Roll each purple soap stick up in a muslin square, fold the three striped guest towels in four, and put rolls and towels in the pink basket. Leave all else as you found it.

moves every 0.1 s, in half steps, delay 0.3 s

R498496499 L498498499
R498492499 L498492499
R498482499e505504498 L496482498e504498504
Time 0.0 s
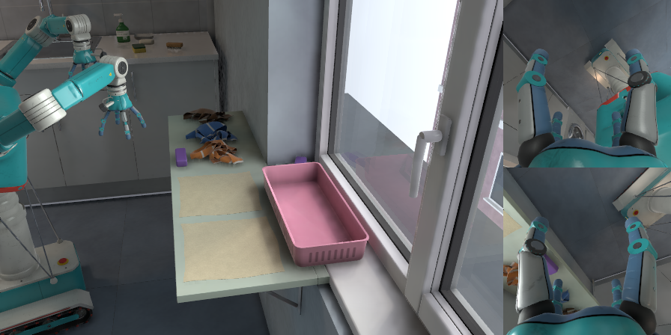C528 R389653610500600500454500589126t500427623i572500623m500572623r428500623e355612547 L341632681501600500546500411126t500573623i573500623m500427623r427500623e286594725

R496470498501500498500e510498498 L495470497501500498500e506490505
R496462498e507486499 L496462498e505478503
R496452498e506478501 L497454496e504472497
R498446499e506476505 L498444499e504468493
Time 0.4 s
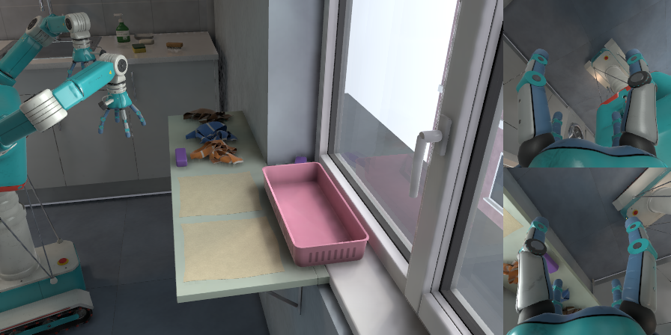C528 R389650610501600501454500589126t500427623i572500623m500572623r428500623e356612547 L341629681501600500546500411126t500573623i573500623m500427623r427500623e287593726

R498448499e506474505 L500448500e501468494
R498454499e503470504 L498454499e500466496
R500458500e501468503 L498458499e499466497
R498458499e503470504 L498458499e499466497
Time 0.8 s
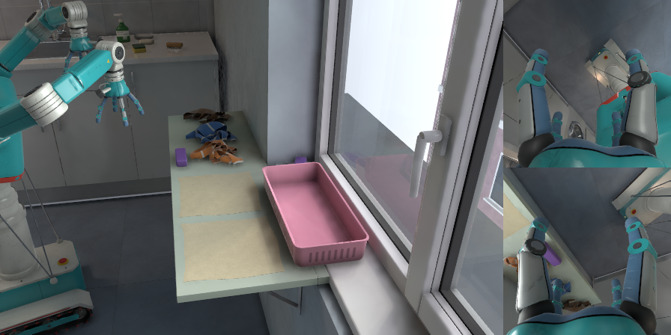C528 R389639610501600501454500589126t500427623i572500623m500572623r428500623e357606548 L341618681501600500546500411126t500573623i573500623m500427623r427500623e287586724

R498452499e503470504 L498454499e500464496
R498452499e503468504 L498452499e500464496
R497458501e501468503 L498456499e499464497
R500456500e503468504 L500456500e500464496
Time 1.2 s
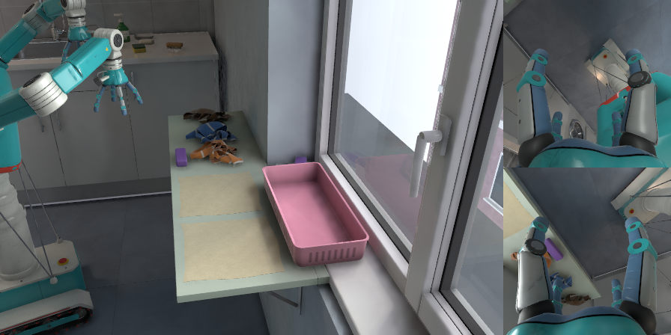C528 R389629610501600501454500589126t500427623i572500623m500572623r428500623e357599548 L341609681501600500546500411126t500573623i573500623m500427623r427500623e287578723

R500456500e503468504 L500456500e500464496
R498458499e503470504 L498458499e499464497
R498456499e504472504 L498458499e499466497
R500456500e504474506 L498458499e502466496
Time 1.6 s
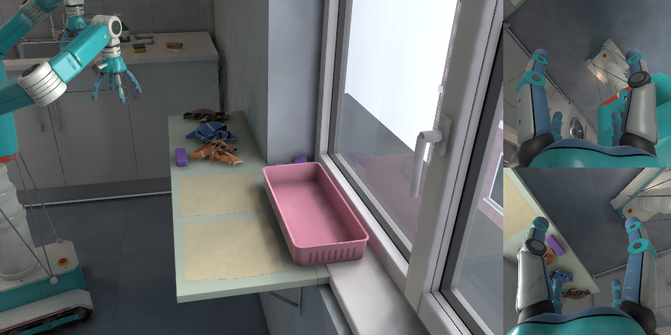C528 R389620610501600501454500589126t500427623i572500623m500572623r428500623e358592549 L341599681501600500546500411126t500573623i573500623m500427623r427500623e287570722

R500460500e505476507 L498458499e501468498
R498466499e504480504 L500464500e503470499
R498476499e505484503 L500476500e504476504
R498486499e507498504 L499486497e504488504
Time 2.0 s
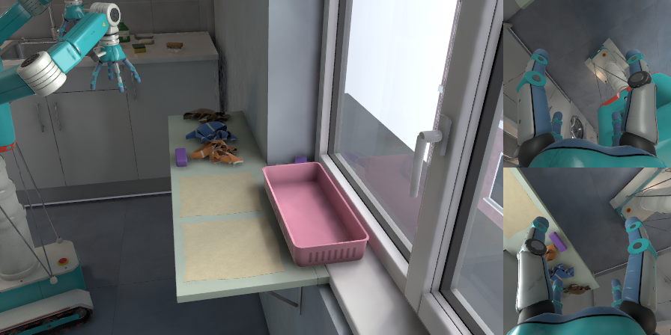C528 R389611610501600501454500589126t500427623i572500623m500572623r428500623e359586550 L341590681501600500546500411126t500573623i573500623m500427623r427500623e287562722

Re506506505 L498494499
R498498499
hold
hold
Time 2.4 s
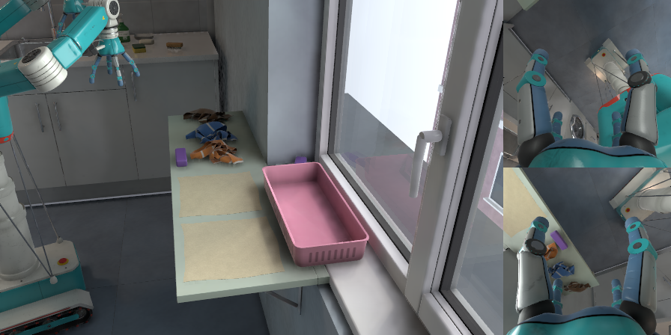C528 R389608610500600501454500589126t500427623i572500623m500572623r428500623e360585551 L341588681501600500546500411126t500573623i573500623m500427623r427500623e288559723

hold
B500500498
B501500494
B503500487
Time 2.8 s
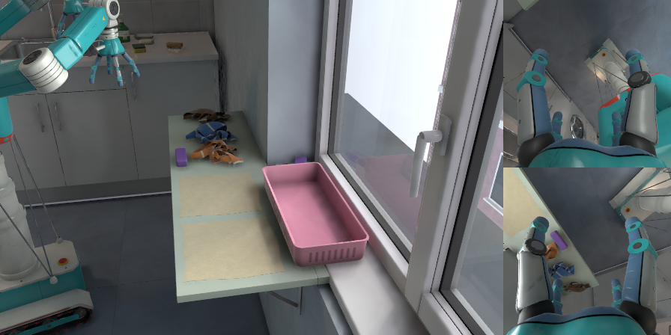C528 R389608610501600501454500589126t500427623i572500623m500572623r428500623e360585551 L341587681501600500546500411126t500573623i573500623m500427623r427500623e288559723

B504500480
L497496496500502500500 B505499474
L497496496 B506498469
L501498498 B507497464
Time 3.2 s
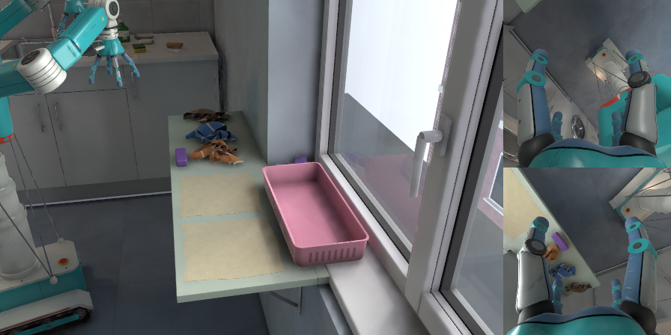C528 R389608606501600501457500590126t500427623i572500623m500572623r428500623e358585548 L344587679501600500543500410126t500573623i573500623m500427623r427500623e291559722

R501498498 B508495460
B510494457
B511492455
B511490454
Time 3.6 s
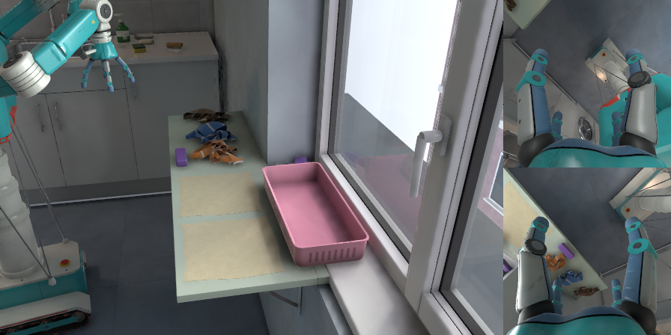C528 R387608592501600501469500595126t500427623i572500623m500572623r428500623e349585538 L350587669501600500531500405126t500573623i573500623m500427623r427500623e304559718

B512488452
L499498497 B513486450
R499498497 B513484450
B514481449
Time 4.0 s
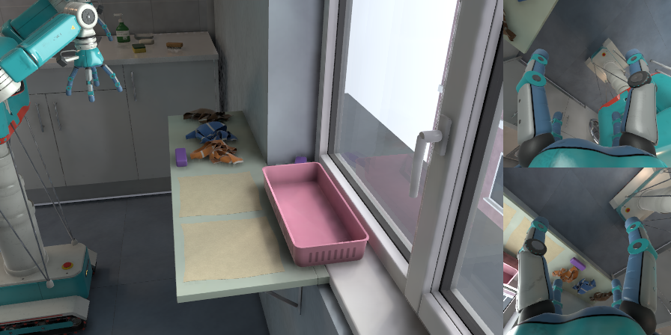C528 R380608570501600500487500599126t500427623i572500623m500572623r428500623e333585524 L359587653501600500513500401126t500573623i573500623m500427623r427500623e323559710

B515479448
B516476446
B517474442
B518471441
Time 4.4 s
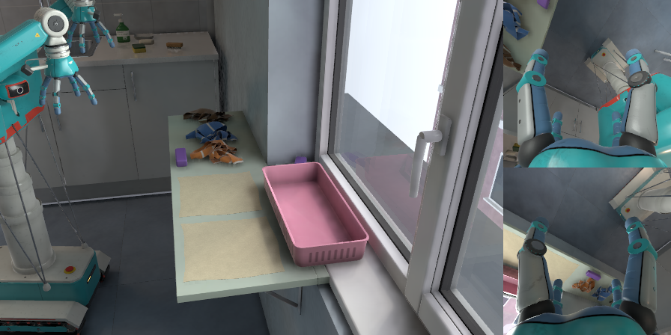C528 R369608547501600500509500600126t500427623i572500623m500572623r428500623e312585513 L366587632501600500491500400126t500573623i573500623m500427623r427500623e343559696

B520469440
B522466440
L501498498 B523464438
R499498497 B523462437
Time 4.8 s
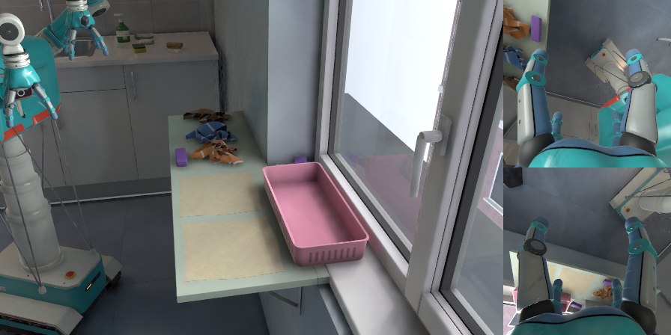C528 R352608527501600500530500595126t500427623i572500623m500572623r428500623e293585507 L368587612501600500470500405126t500573623i573500623m500427623r427500623e357559681

B522460439
B522457442
B521455444
B520453445
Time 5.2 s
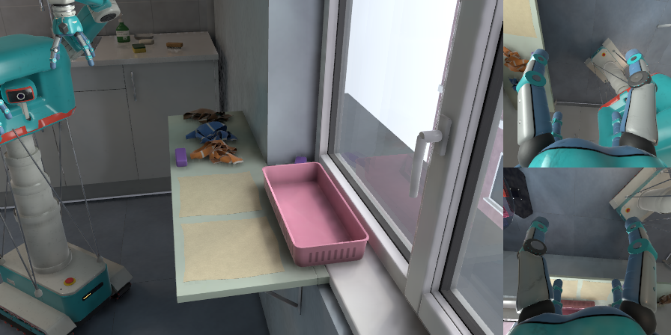C528 R327608507501600500556500583126t500427623i572500623m500572623r428500623e261585504 L366587583501600499444500417126t500573623i573500623m500427623r427500623e376559650

B519450448
B518448451
B516446455
B515443459
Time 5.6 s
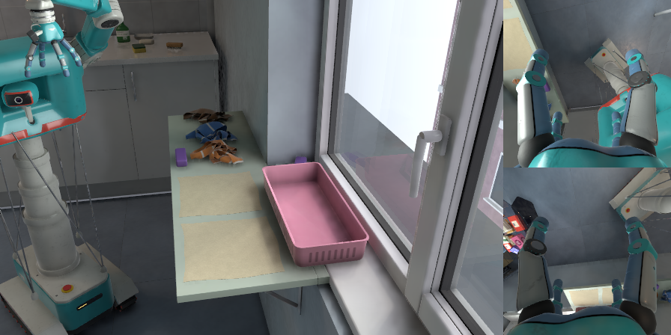C528 R304608495501600500573500568126t500427623i572500623m500572623r428500623e239585508 L359587561501600499427500432126t500573623i573500623m500427623r427500623e385559623

B515441464
B513439467
B511438471
B510436478
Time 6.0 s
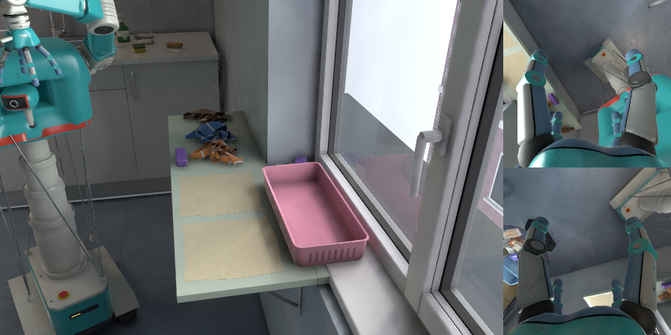C528 R283608490501600499585500553126t500427623i572500623m500572623r428500623e222585515 L350587543500600499415500447126t500573623i573500623m500427623r427500623e387559600

B508434483
B506433488
R500498500 B505431494
R501496503 B503430499
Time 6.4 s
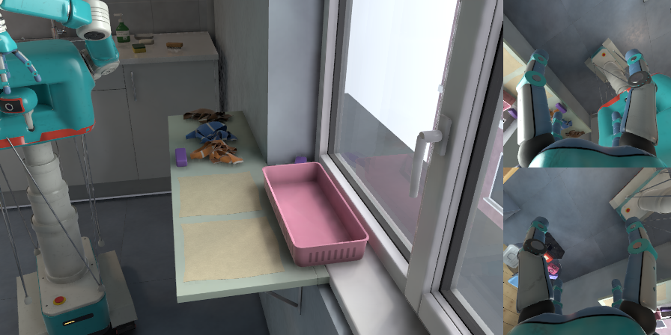C528 R268608488501600499592500540126t500427623i572500623m500572623r428500623e211585521 L342587531500600499408500460126t500573623i573500623m500427623r427500623e386559582

B501429505
B499428512
B498427518
R504498502 B501428516
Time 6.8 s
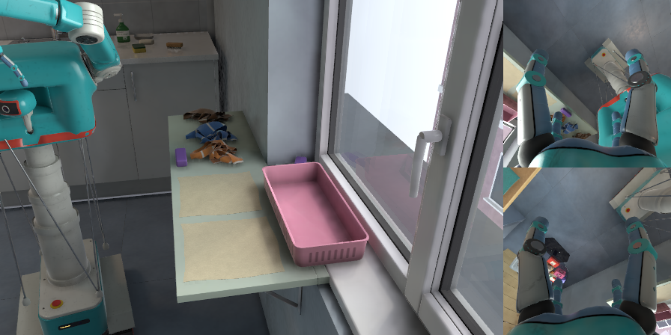C528 R260608487501600499594500534126t500427623i572500623m500572623r428500623e206585525 L337588525500600499406500467126t500573623i573500623m500427623r427500623e385559573

B509429508
R497500496 B521428517
L505500494502498501500 B530429520
L507500495 B538430522
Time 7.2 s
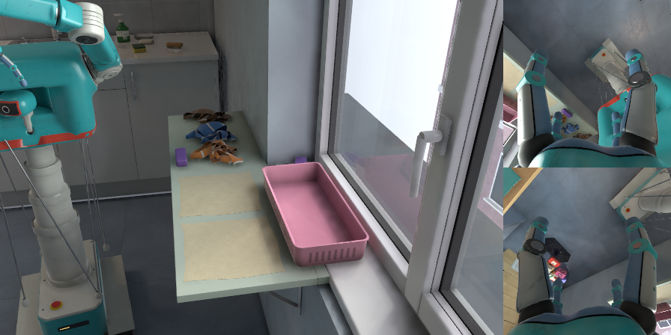C528 R261608485501600499594500533126t500427623i572500623m500572623r428500623e207585522 L337587523500600499406500467126t500573623i573500623m500427623r427500623e386559570

B546431523
B553432523
B558433524
B560435524
